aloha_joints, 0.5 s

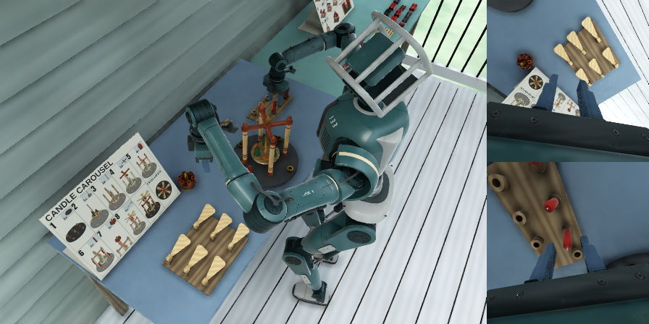R joints 82 71 -94 114 83 -81 -23, 394 -325 84, -1 0 -100, -92 40 1, 40. L joints 121 54 -96 92 -71 108 -118, 450 298 352, 0 0 -100, -37 93 0, 32. Torso joints 407. Base. Camera 120 934 1249, 20 -59 -78, -95 -32 0
[2.106, 0.940, -1.675, 1.611, -1.235, 1.885, -2.059, 0.29, 1.430, 1.239, -1.640, 1.991, 1.450, -1.410, -0.394, 0.36, 0.407, 0.000, 0.000, 0.000]

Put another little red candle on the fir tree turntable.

[2.106, 0.939, -1.675, 1.611, -1.234, 1.886, -2.059, 0.29, 1.399, 1.223, -1.682, 1.967, 1.414, -1.347, -0.392, 0.00, 0.407, 0.000, 0.000, 0.000]
